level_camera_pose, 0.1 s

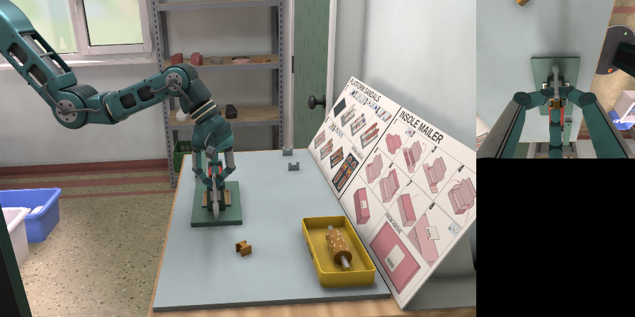R -70 398 879, -1 99 13, -88 -7 47, 18, tips 0 -9 153, 8 5 153, -29 17 151. Base. Camera 1413, -1 37 93, 100 4 0
R482599470499599513412493547018t500500500i500500500m500500500 B500500500

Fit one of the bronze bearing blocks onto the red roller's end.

R482594470499599513412493547039t500483499i514508499m488507501
